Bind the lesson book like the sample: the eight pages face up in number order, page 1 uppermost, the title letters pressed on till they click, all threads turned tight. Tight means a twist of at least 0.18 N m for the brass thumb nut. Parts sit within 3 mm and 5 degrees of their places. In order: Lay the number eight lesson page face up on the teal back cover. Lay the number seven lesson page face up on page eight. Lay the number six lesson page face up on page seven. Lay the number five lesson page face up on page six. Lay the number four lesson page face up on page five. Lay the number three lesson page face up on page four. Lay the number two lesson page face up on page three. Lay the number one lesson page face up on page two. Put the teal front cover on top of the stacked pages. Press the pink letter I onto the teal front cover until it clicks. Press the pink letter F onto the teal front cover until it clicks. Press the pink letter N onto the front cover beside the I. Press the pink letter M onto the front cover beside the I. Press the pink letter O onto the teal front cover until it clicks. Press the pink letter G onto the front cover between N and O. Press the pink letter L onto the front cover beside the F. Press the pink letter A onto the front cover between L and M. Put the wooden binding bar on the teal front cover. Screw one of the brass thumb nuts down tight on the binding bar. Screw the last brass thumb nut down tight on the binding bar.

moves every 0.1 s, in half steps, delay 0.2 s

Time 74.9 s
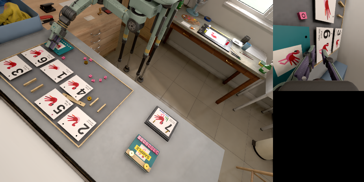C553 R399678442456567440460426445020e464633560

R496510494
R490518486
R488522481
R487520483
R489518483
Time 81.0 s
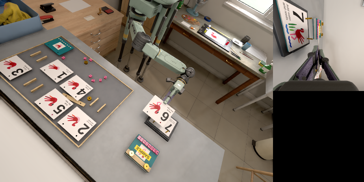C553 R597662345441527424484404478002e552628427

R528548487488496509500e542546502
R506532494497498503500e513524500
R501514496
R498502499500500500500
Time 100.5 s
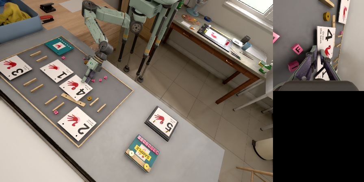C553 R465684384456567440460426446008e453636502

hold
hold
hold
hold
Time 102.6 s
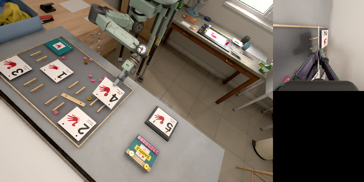C553 R519660367449553432468415458002e478619458

R606498470495498502500e586504431
R604498469494498504500e588504438
R606498470494500504500e595504442
R608496470495500502500
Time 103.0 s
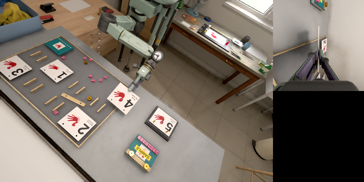C553 R544659360448549430471413461002e495619443

R608496470495500502500
R604498469494498504500
R606498470494498504500e604508469
R606500472492498506500e609510475
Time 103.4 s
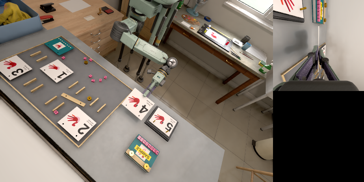C553 R563659354446546429472411463002e516622432

R608504470489500507500e613518481
R604516469483498511500e615528486
R600522470478498515500e617536493
R594532474472498518500e614546500
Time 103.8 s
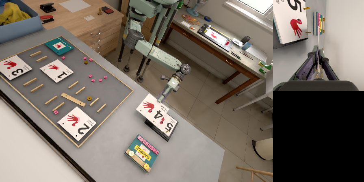C553 R585659348444539427476408469002e540625427

R582540478472498520500e604552507
R555548483480496514500
R527546490488498509500
R506530496
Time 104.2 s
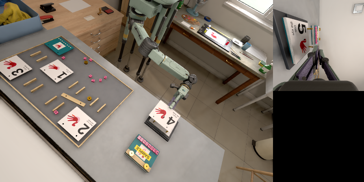C553 R604666342441518421489402486002e562636428

hold
hold
hold
R500506500502498501500
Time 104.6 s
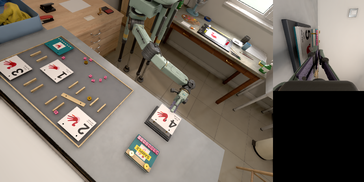C553 R606671341441514421491401489002e563639428

R500512500
R500514500
R500516500
R500518500
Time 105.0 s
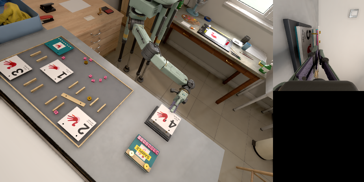C553 R606673341441515420492401488002e563639428

R500522500
R500526500
R500526500
R500518500
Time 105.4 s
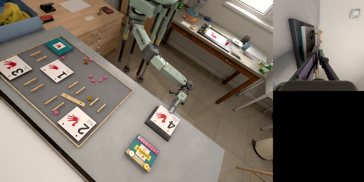C553 R606677341441514420492401488002e564642428

hold
hold
R500496500513500492500
R498492499522500485500e484472497
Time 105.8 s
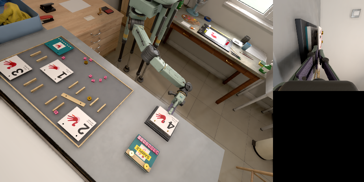C553 R606680341441514420492401489002e564644428

R498488499528500480500e478470496
R498488499531500479500e478474496
R500488500529500478500
R502488501525500483500
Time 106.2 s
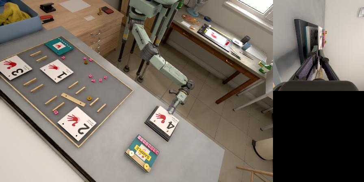C553 R605678341444531423482405474002e560639427

R502494501516500491500
R502498501508500496500
R501502503
hold
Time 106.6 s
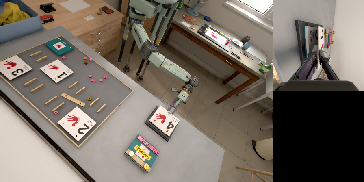C553 R605676341448547429472412462003e558637427

hold
hold
R502494501491502507500
R502488501479504516500
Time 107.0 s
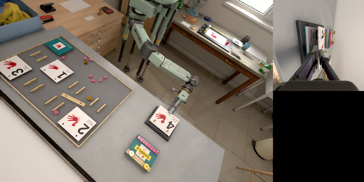C553 R605676341448547429473412462003e558637427

R503486503473504522500
R501484503473504522500
R503486503474504520500
R502492501478504515500
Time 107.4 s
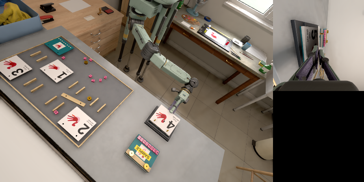C553 R606673342441527424484404478002e563638428

R500502500486504510500
R498510499
R497518501
R497522501
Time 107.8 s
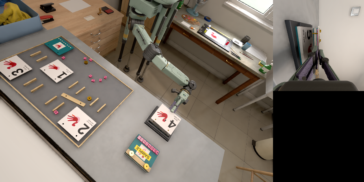C553 R607673342438514423491401488002e566641429

R498516499
Re508496503
hold
hold
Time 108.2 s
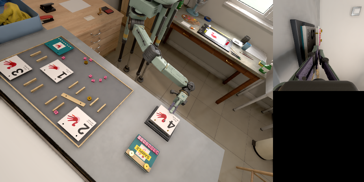C553 R606676342438514423491401488002e567642429

R498514499
R498524499
R498522499
hold
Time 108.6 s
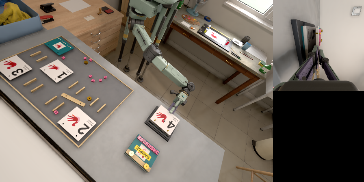C553 R606678342438514423491401489002e567643429

hold
hold
R498488499
R500476500
R500466500
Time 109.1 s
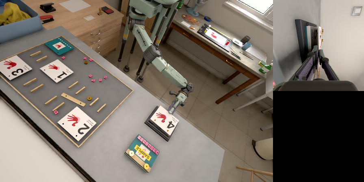C553 R606679342438514423492401489002e567644429

R499468502
R499480502
R502492501
R502502501
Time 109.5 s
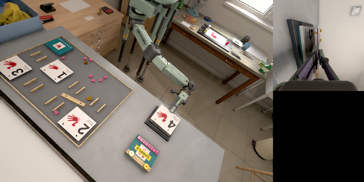C553 R606673342438515423491401488002e566640429

R502508501
R500516500
R500520500
R500514500
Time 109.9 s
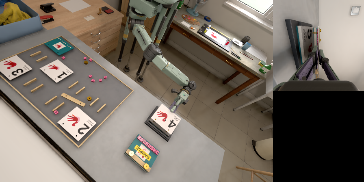C553 R606674342438515423491401488002e567641429

R500506500
hold
hold
R500512500
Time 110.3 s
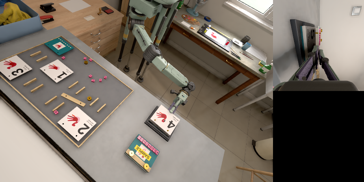C553 R607676342438515423491401488002e567643429

R500522500
R500520500
R500508500
hold
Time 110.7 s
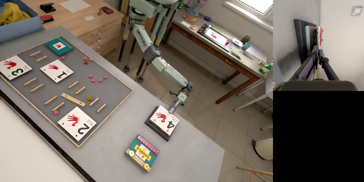C553 R607679342438515423491401488002e567645429

hold
R498488499
R498474499
R497466497e496474501
R497468497
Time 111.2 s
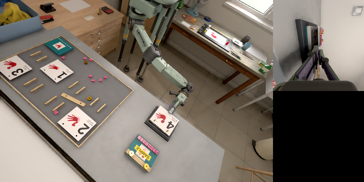C553 R606678342438515423491401488002e567643429

R499478497
hold
R500504500
R500510500
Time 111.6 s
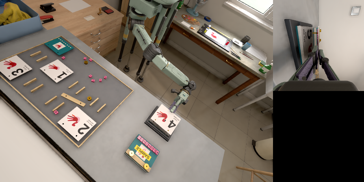C553 R606673342438515423491401488002e566640429

R500516500
R498520499
R498516499
hold
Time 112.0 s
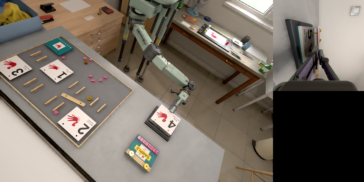C553 R606675342438514423491401489002e567642429

hold
R499502497
hold
R499500497
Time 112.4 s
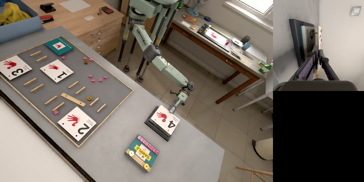C553 R606676342438514423492401489002e567642429

R500488500
R503478499
R503480499
R504490501
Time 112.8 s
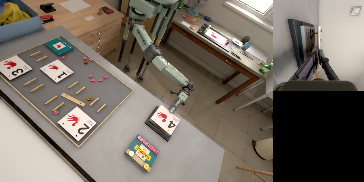C553 R606674342438515423491401488002e567641429

R502502501
R502508501
R500516500
R500520500
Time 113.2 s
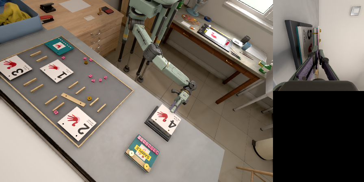C553 R607674342438515423491401488002e567641429

R500514500
hold
hold
R500512500
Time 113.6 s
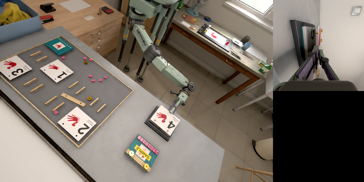C553 R607676342438515423491401488002e567643429

R500524500
R500522500
hold
hold
R499486502
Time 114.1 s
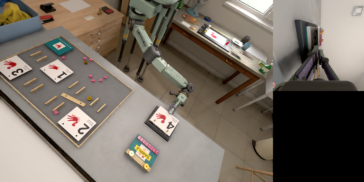C553 R607680342438515423491401488002e568645429

R497474501e494474500
R497466501e494472500
R497468501
R497480501
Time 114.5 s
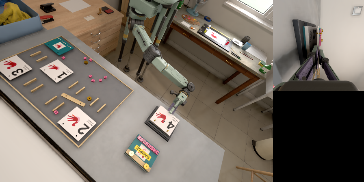C553 R606676342438515423491401488002e567641429

R497492501
R499502502
R500510500
R500516500
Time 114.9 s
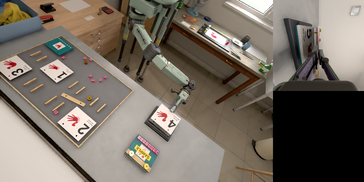C553 R606673342438515423491401488002e566640429

R500520500
R500516500
R500508500
hold
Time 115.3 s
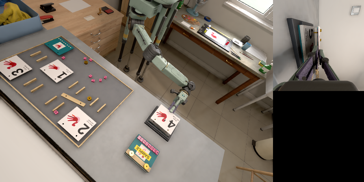C553 R606676342438514423491401489002e567642429

hold
R502488501
R506478500
R506478500
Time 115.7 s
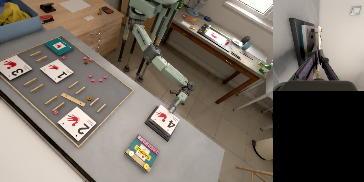C553 R606676342438514423492401489002e566642429

R504490501
R502502501
R500508500
R500516500
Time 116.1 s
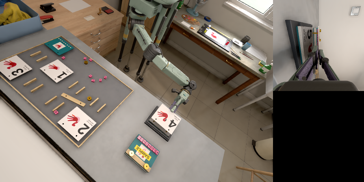C553 R607673342438515423491401488002e567641429

R500520500
R500516500
hold
hold
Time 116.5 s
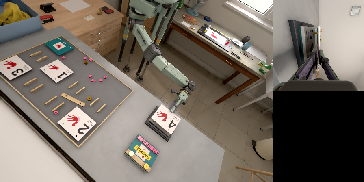C553 R607676342438514423491401489002e568643429

R498488499
R497478501
R495478502
hold
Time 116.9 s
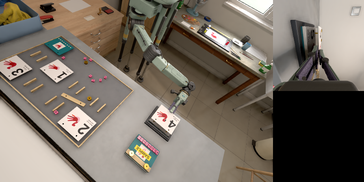C553 R607675342438514423491401488002e567641429

R500502500
R502510501
R502516501e503500503
R500520500
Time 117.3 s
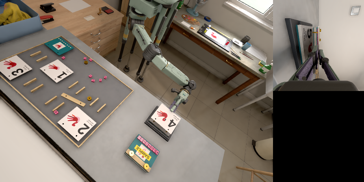C553 R606673343438515423491401488002e566641429

R500514500
hold
hold
hold
